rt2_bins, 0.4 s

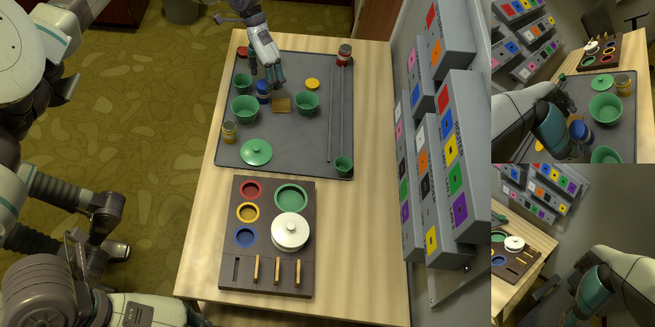R 577 -395 320, 0 0 -100, 100 0 0, 119, tips 21 -14 152, 30 130 154, 6 130 155. L 663 400 104, -1 0 -100, -70 71 0, 64, tips 21 -16 153, 34 -100 154, 9 -101 155. Base. Camera 727 -524 1060, -7 54 -84, 99 12 -1

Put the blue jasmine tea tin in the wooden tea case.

0 128 128 128 128 128 128 0 128 128 128 128 128 128 128 128 128 130 126 127 128 128 128 118 128 128 128 128 128 128 128 128 128 128 128 128
